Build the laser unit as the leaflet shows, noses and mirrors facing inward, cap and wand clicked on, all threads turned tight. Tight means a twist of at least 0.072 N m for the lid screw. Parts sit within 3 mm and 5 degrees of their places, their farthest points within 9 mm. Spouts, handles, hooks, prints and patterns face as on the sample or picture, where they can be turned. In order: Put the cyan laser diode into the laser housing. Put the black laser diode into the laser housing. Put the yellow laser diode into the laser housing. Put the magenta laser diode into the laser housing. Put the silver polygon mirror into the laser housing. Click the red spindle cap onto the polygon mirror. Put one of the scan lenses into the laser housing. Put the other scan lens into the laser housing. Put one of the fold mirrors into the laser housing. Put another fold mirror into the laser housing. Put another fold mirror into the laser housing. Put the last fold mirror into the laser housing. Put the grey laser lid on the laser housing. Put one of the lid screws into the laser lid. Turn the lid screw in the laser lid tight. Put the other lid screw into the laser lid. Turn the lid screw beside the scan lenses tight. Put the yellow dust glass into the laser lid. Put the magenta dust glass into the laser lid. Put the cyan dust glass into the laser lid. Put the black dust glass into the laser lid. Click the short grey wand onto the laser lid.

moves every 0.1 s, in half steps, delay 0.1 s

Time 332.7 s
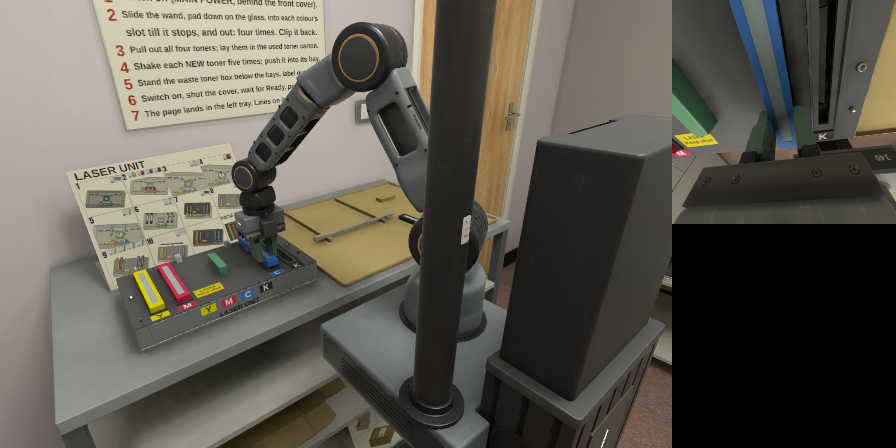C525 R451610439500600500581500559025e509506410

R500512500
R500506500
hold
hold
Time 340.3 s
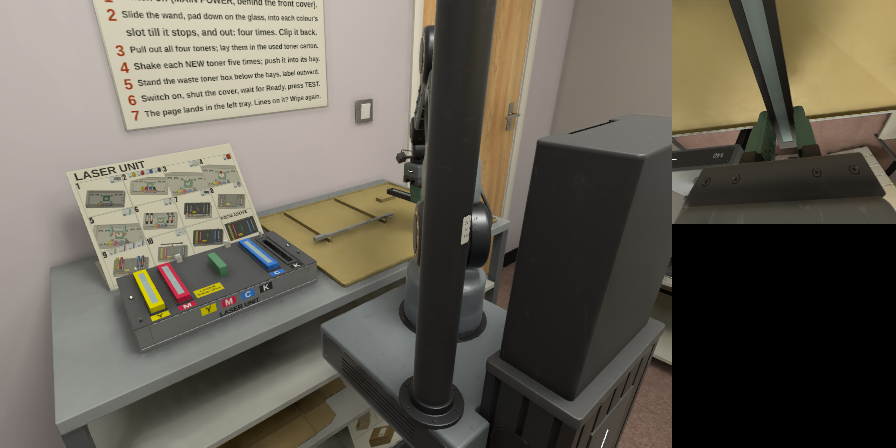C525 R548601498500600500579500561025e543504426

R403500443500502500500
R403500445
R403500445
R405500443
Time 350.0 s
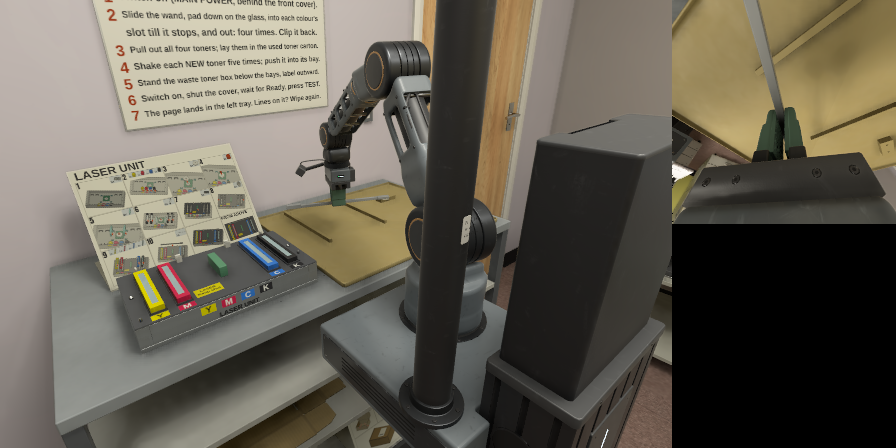C525 R492603501500600501487499599007e523512434

R458500477500538500500
R460500477498538500500
R460500477500538502500
R460500477500538502500
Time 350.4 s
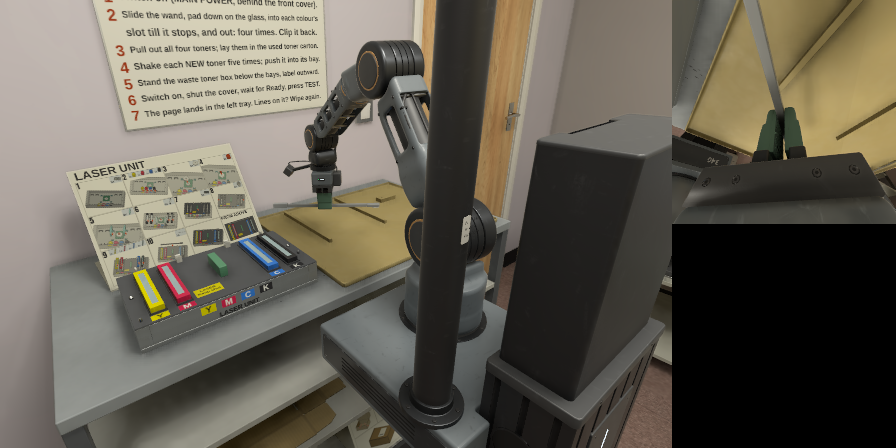C525 R483603496500600500516500599007e519511432

R460498475500538500500
R460500475500540500500
R460500477500538500500
R460500477498538500500
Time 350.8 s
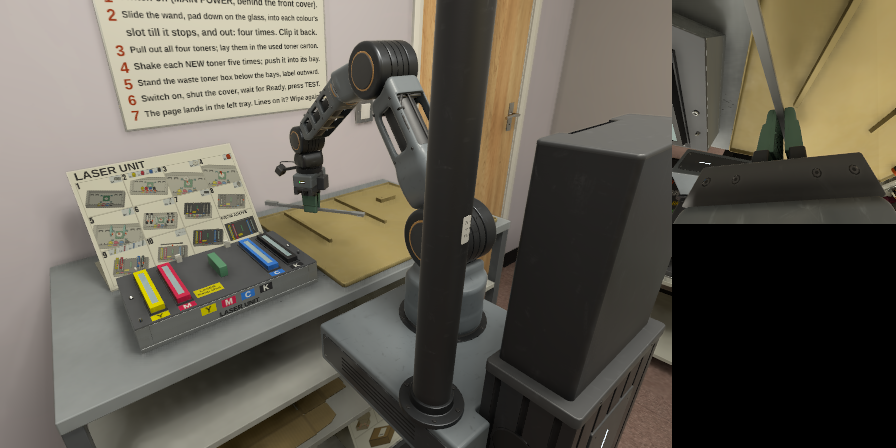C525 R474603490500600501544500590007e516512430

R460500477500538500500
R460500477500538502500
R460500477500538502500
R460500477500538500500
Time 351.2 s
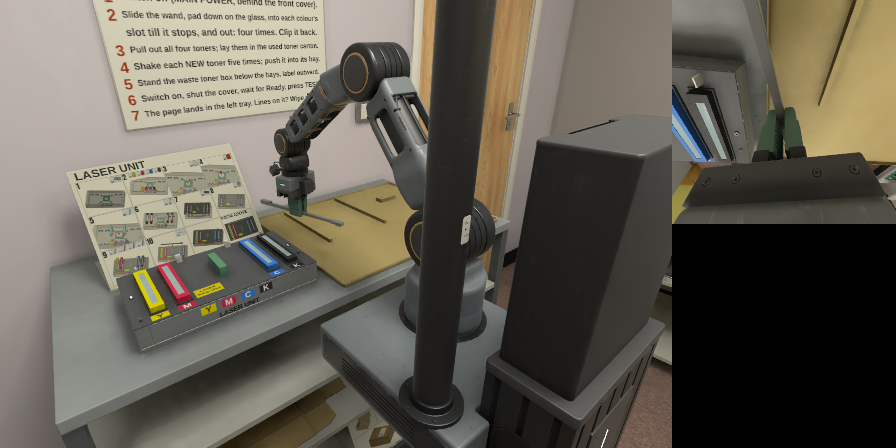C525 R465602485500600500568500573007e512512428

R460500477500538500500
R460500477500538500500
R460500477500538500500
R458500475500538500500
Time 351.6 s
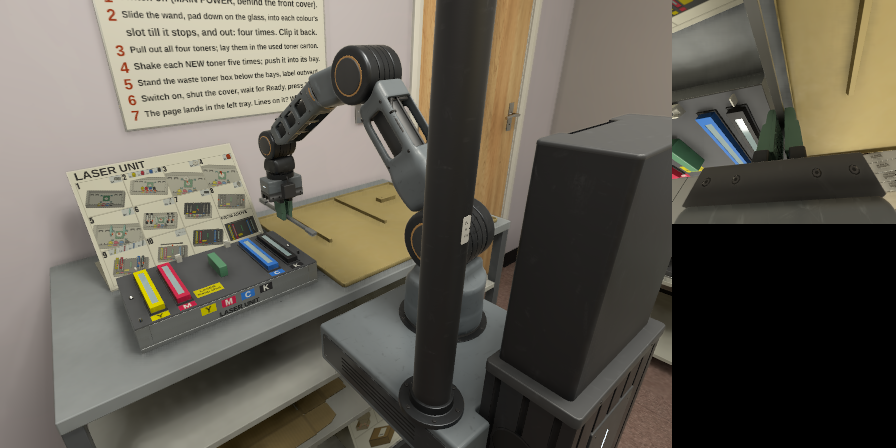C525 R456603480500600500586500551007e508514427

R458500475500538502500
R460500477500538502500
R462498477500538500500
R460498477498538500500
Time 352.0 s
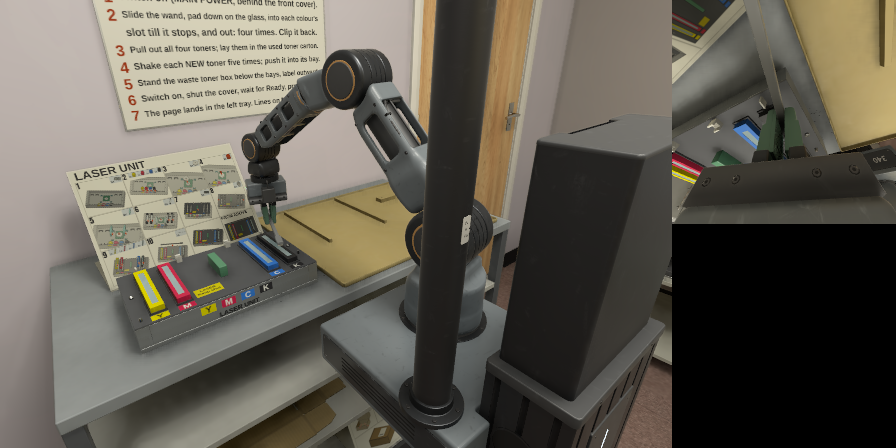C525 R447603475500600500597500524007e504515425

R460500477498538500500
R460502477500538500500
R458500475500540500500
R460500475500538502500
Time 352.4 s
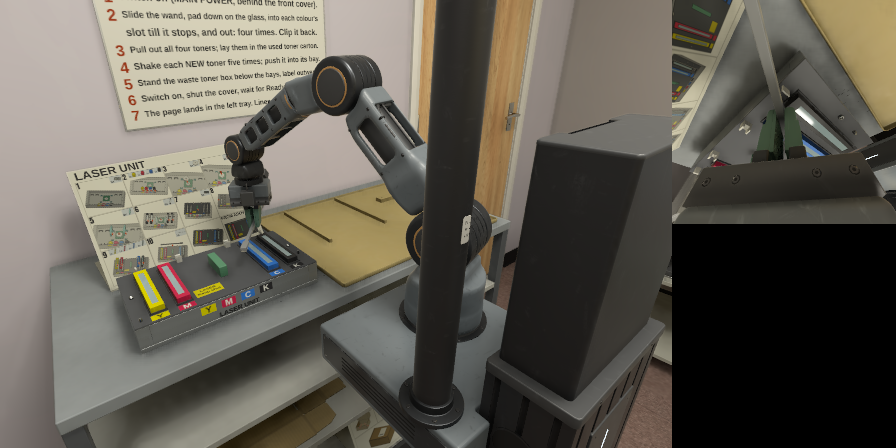C525 R438603469500600500600500495007e499518424

R460500477500538502500
R460498477500538500500
R460500477500538500500
R460500477500538500500
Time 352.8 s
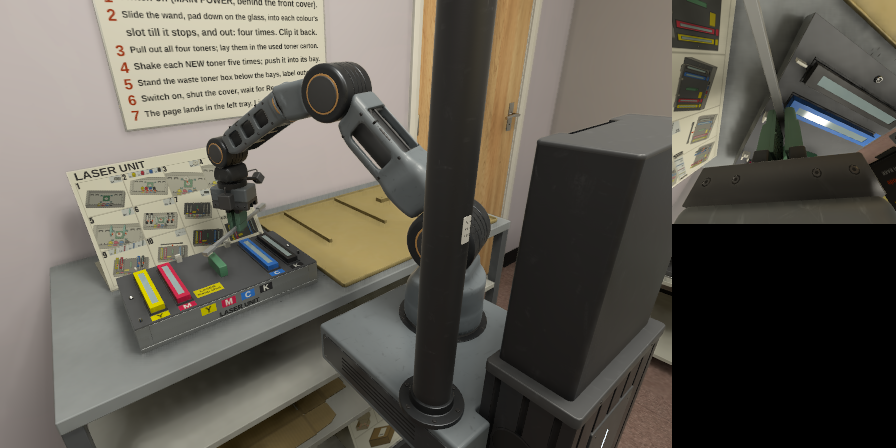C525 R429602464500600500594500467007e495521422

R460500477500538500500
R460500477500538500500
R460500475500538500500
R460500477500538502500
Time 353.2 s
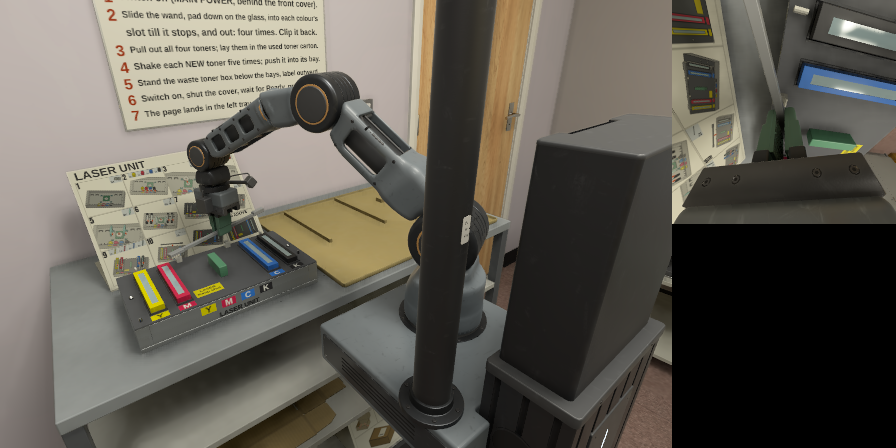C525 R420602459500600500581500441007e489525421

R462504477500538502500
R464510481500534500500
R474520486500522500500
R486524492500514500500
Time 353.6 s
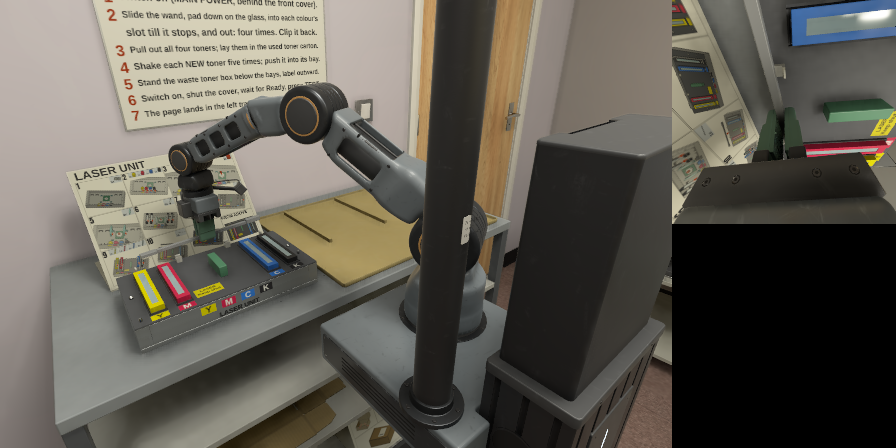C525 R412604454500600500562500422007e485529420

R494518496
R498510498
hold
hold
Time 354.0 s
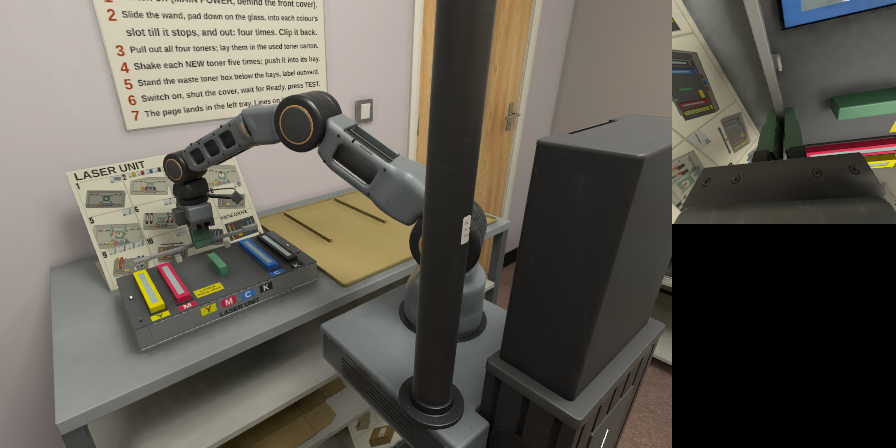C525 R410608453500600500559500419007e484531420

hold
R500504500
R500510500
R500516500
R502518500
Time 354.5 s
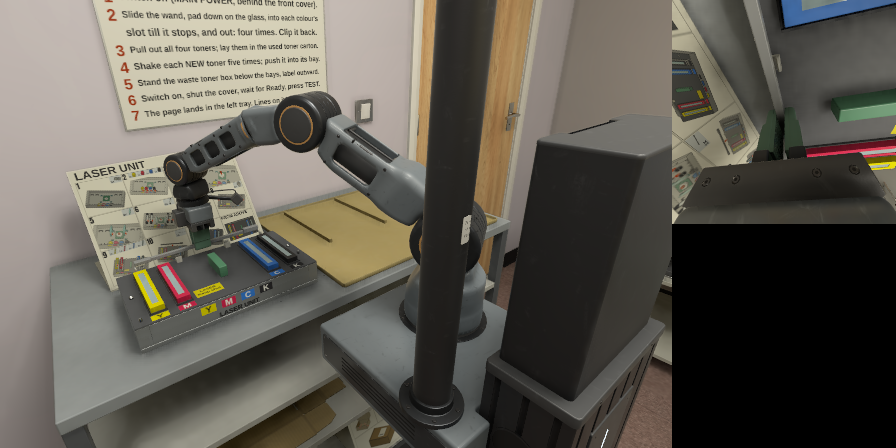C525 R410609453500600500559500419007e483531420

R502516500
R500512500
hold
hold
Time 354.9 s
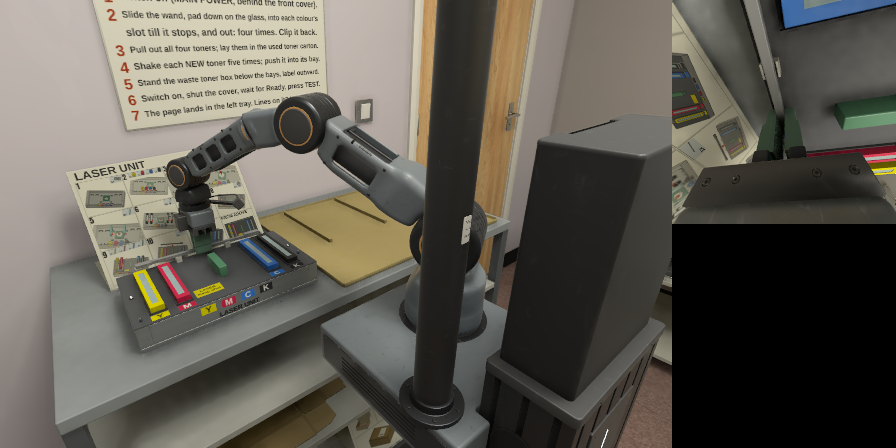C525 R411611453498600499559500419007e483532420

R500498500
R500488500
R500482500
R500482500
R500490500
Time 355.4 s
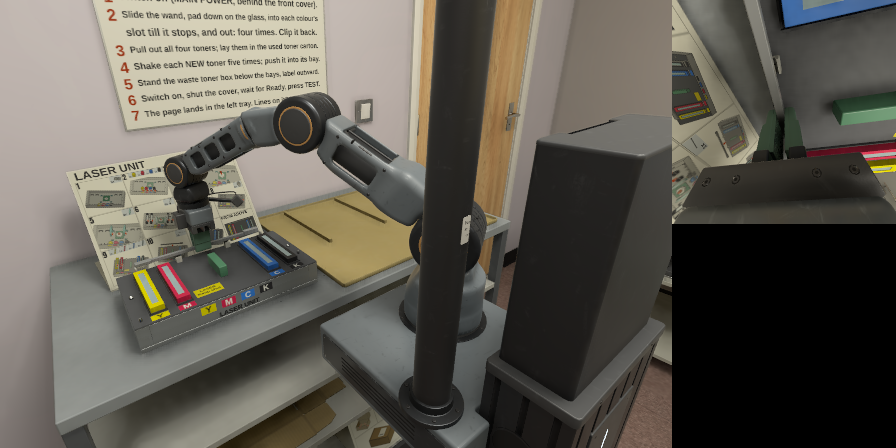C525 R411609453500600500559500419007e483531420

hold
R500498500
hold
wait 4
R500504502
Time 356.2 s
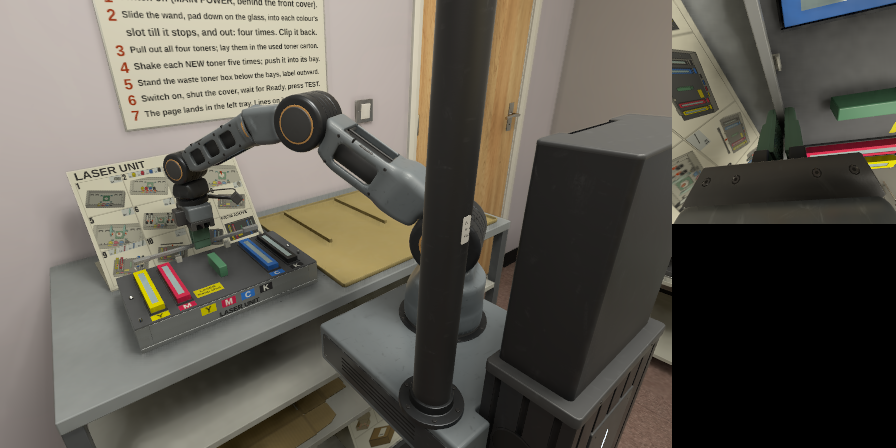C525 R410608453500600500559500419007e484531420

R500510502
R502516500
R502518498
R500514500
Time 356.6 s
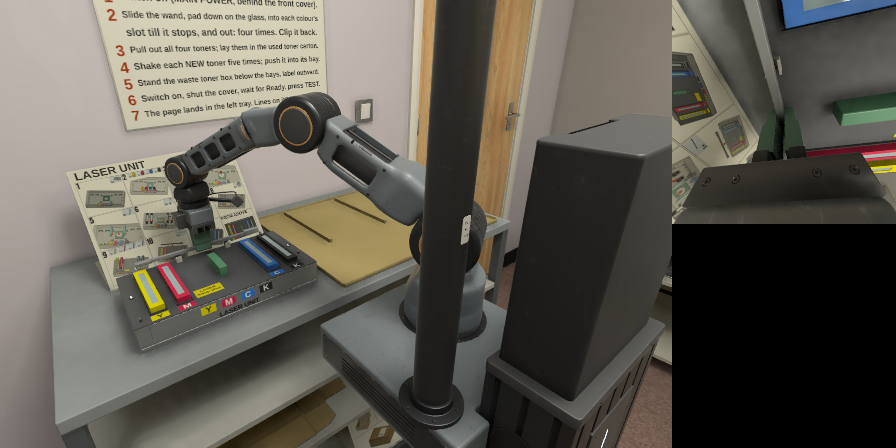C525 R411610453500600500559500419007e483532420

R500510500
hold
hold
R500498500
R502488500
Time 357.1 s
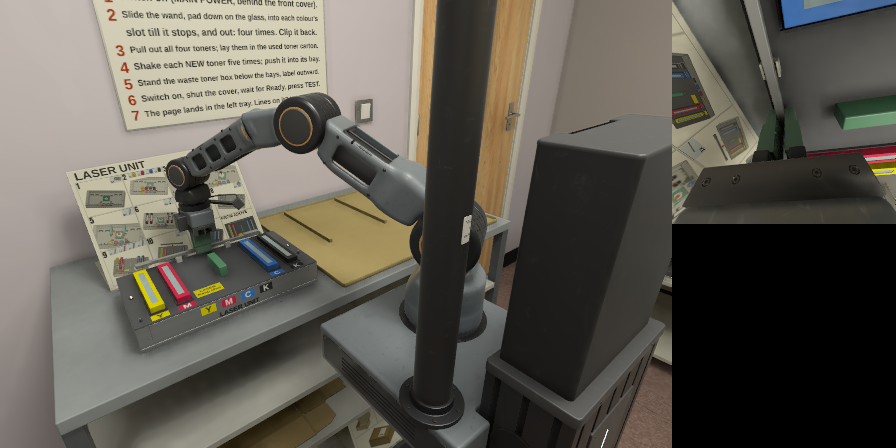C525 R411611453499600499559500419007e483532420

R500482500
R500482500
R500490500
hold
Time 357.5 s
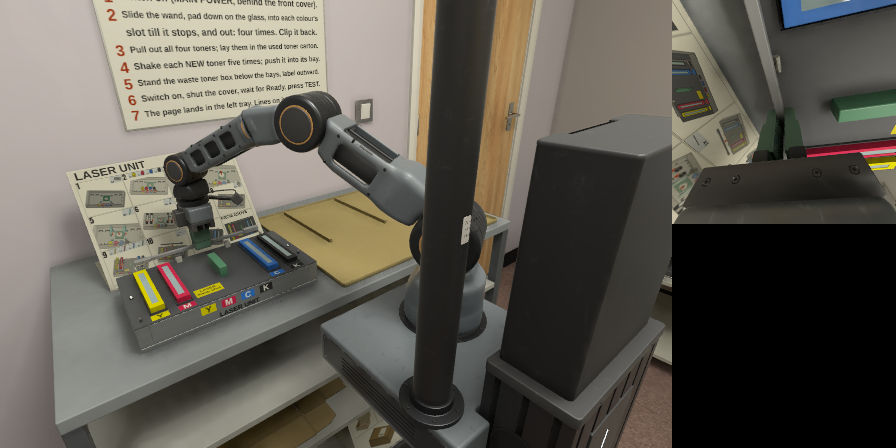C525 R411608453500600500559500419007e484531420

R500498500
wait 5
R500504500
R500510500
R502516500
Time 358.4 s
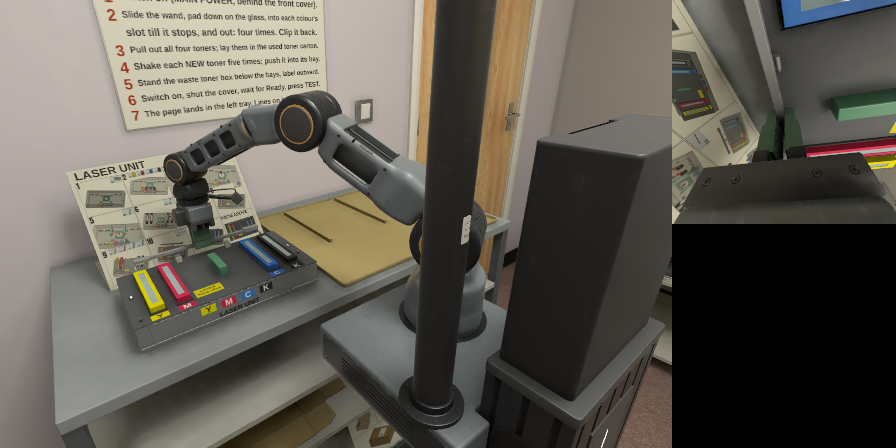C525 R411608453500600500559500419007e483531420

R502518500
R500514502
R500510500
hold
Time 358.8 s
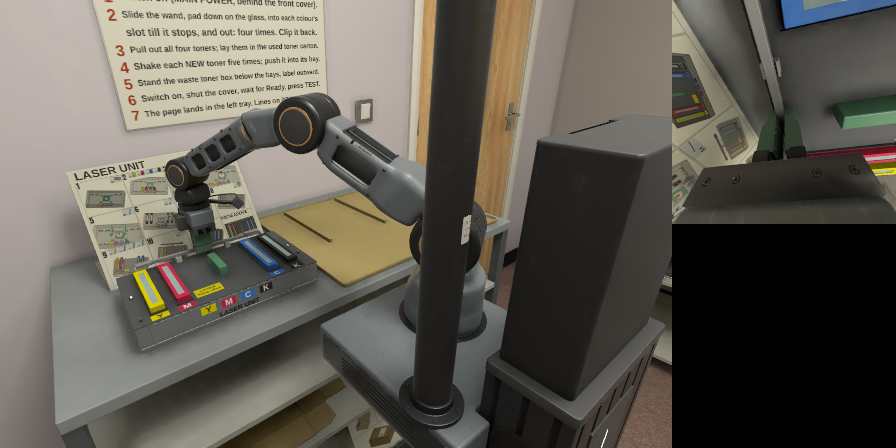C525 R411611453499600499559500419007e483532420

hold
R502506502
hold
R504508502
R504508502
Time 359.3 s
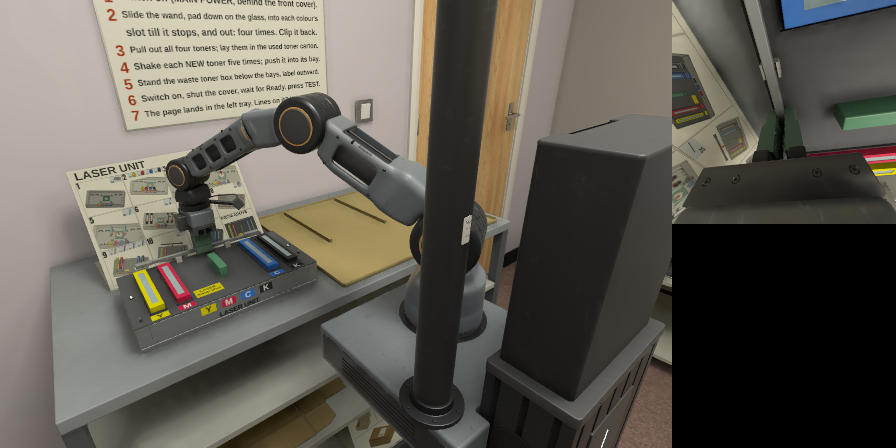C525 R411611453499600499559500419007e483532420

hold
R500502500498500500500
R500502500
hold
R500504500
R500508500
R500514500
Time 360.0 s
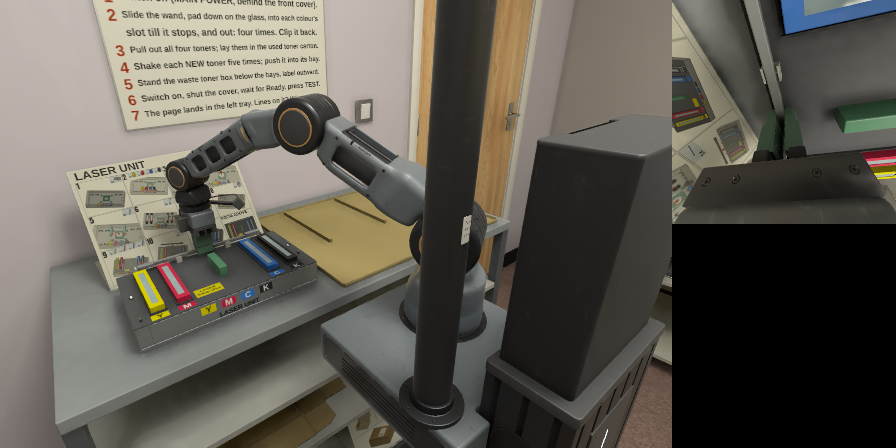C525 R411612454501600500559500419007e483532420

R500524500
R500534500
R500538498
R500540500
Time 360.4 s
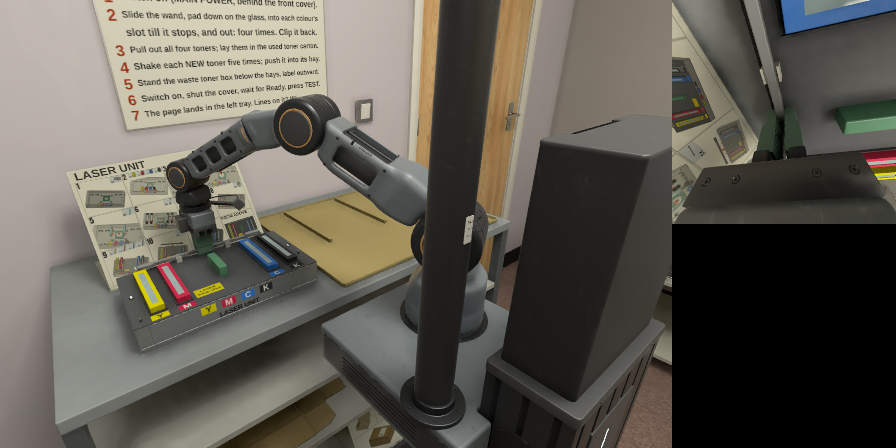C525 R411612454500600501559501419007e482532420

R500540500
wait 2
R500528500
R500516500
R500506500
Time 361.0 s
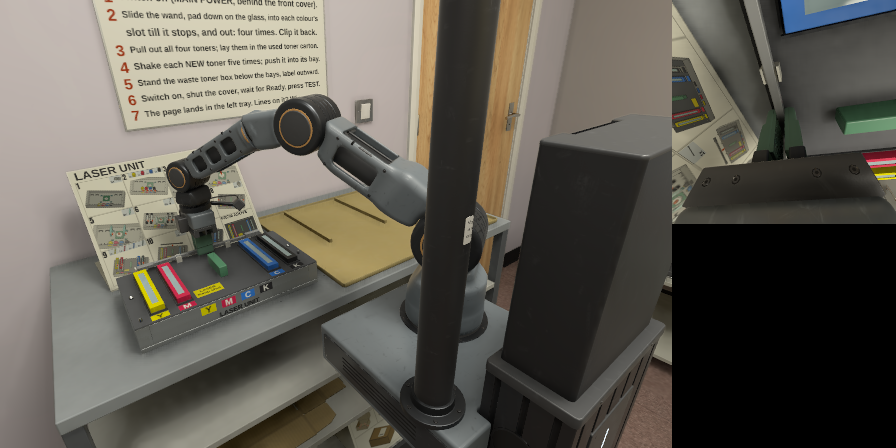C525 R411612454500600500559500419007e483532420

R500498500
R500496500
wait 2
R500496500500500500510
R500496500500500500508
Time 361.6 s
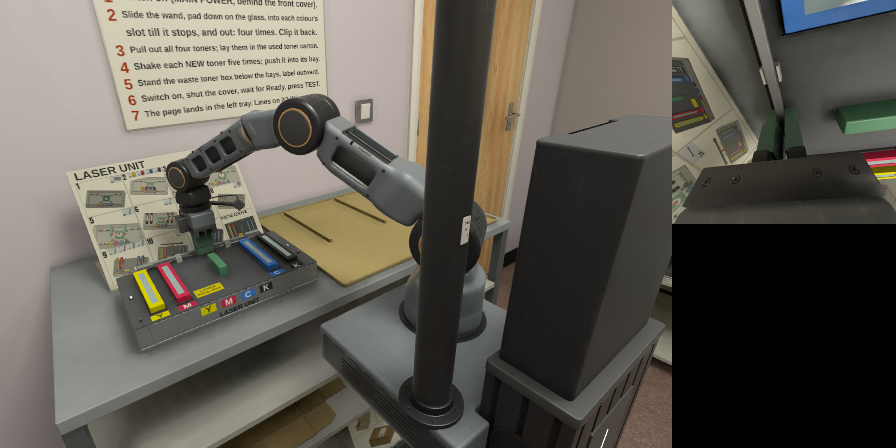C525 R411612454500600500559500419007e483532420

hold
hold
hold
hold
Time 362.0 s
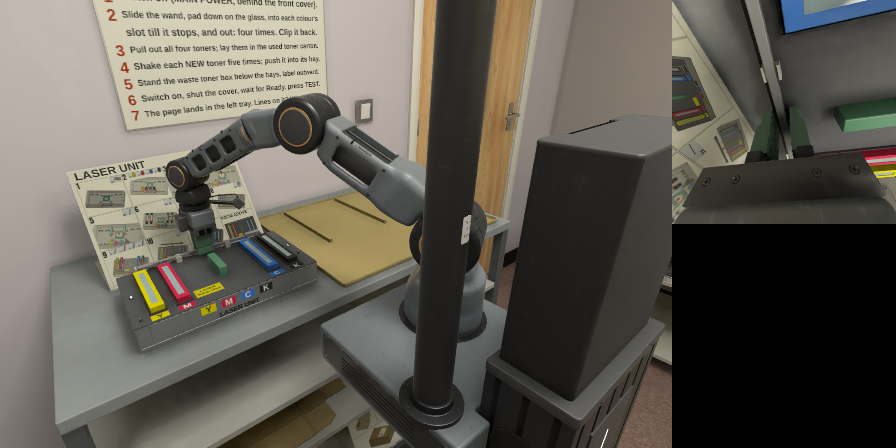C525 R411611454500600500559500419015e483532420

hold
hold
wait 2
R502486498
R508472496500500500535
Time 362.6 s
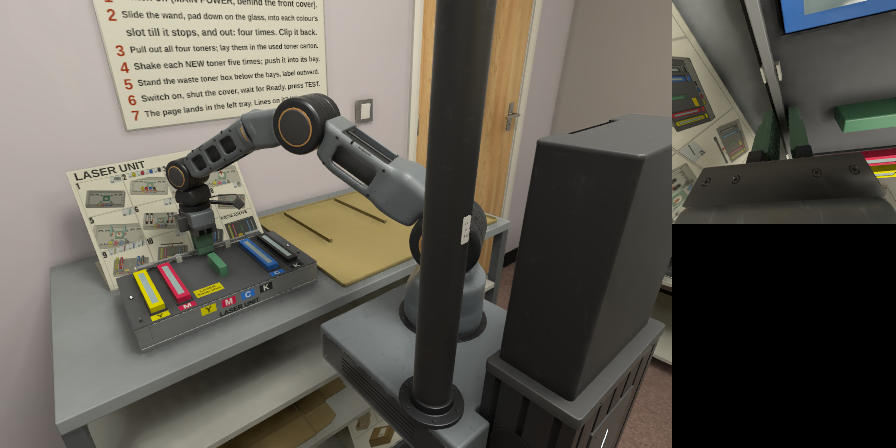C525 R411610453500600500559500419015e483531420

R520452490
R536438483
R552430473
R564430467
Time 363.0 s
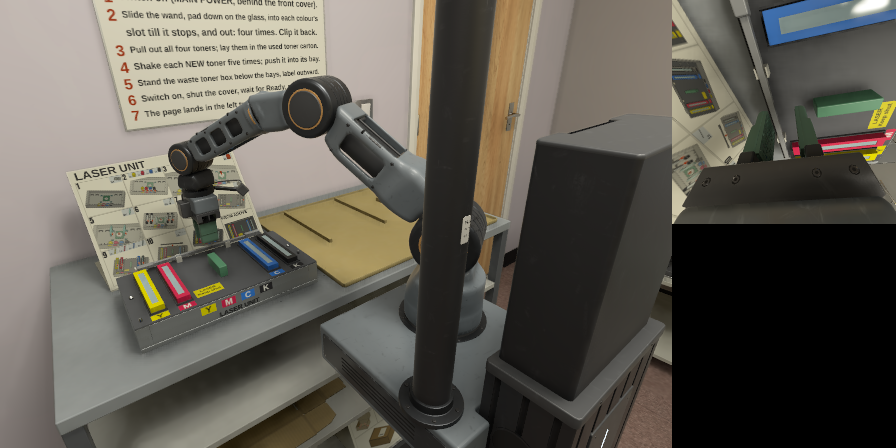C525 R419598450500600500559500419037e491521416

R567434465
R565436465
R556446471
R542460479
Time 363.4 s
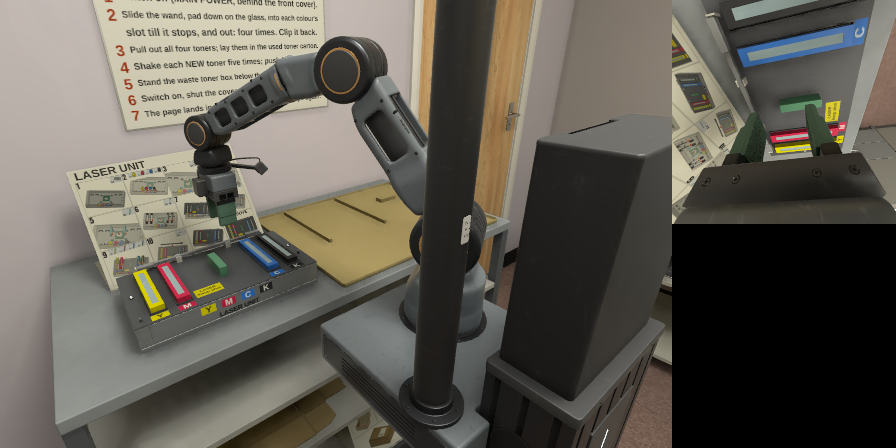C525 R432584443500600500559500419050e505508409

R524478488
R510490494
hold
R500500500500500500500
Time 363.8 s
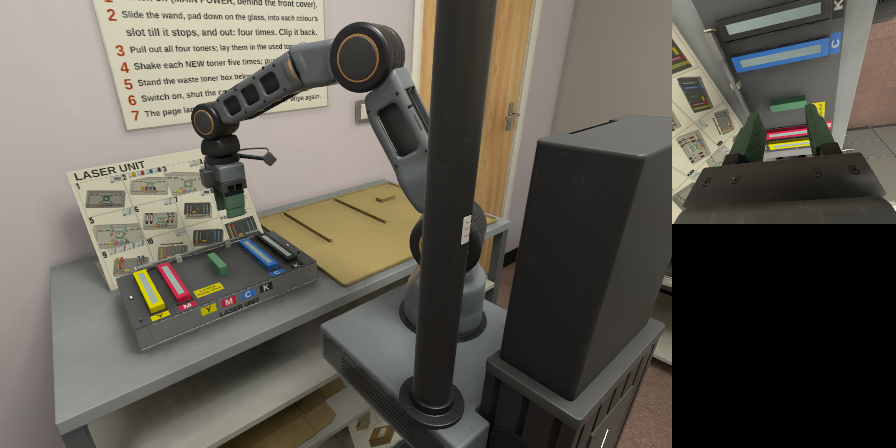C525 R435581441500600500559500419050e509506408

hold
hold
hold
hold
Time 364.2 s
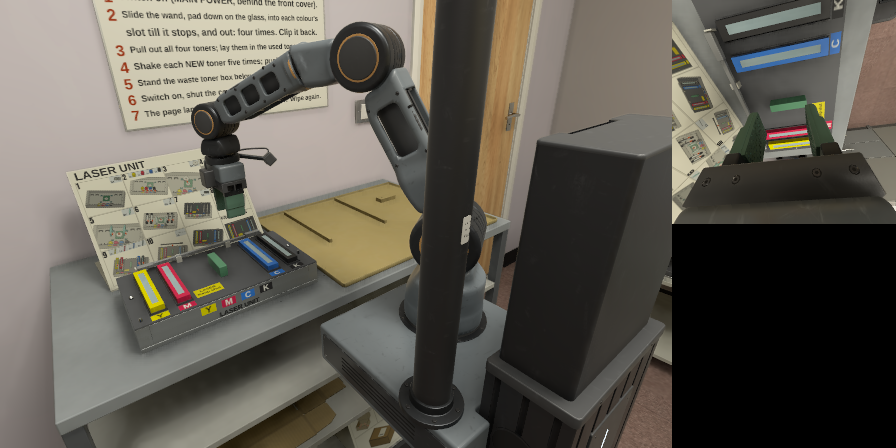C525 R435581441500600500559500419050e509506408

hold
hold
hold
hold
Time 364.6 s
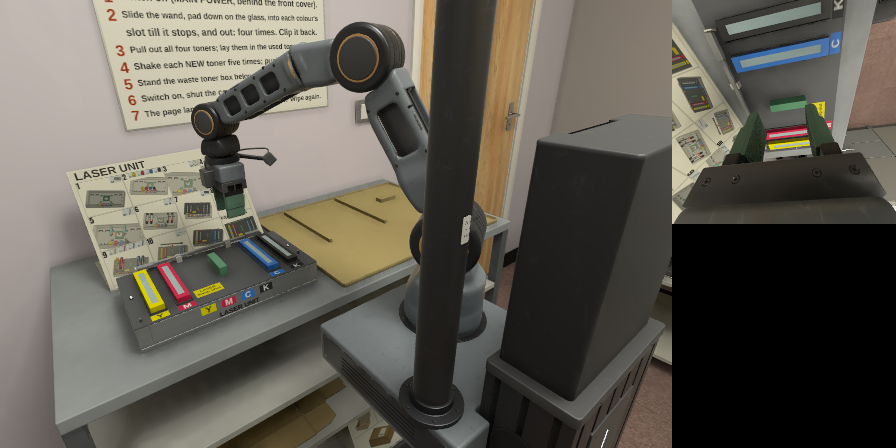C525 R435581441500600500559500419050e509506408

done
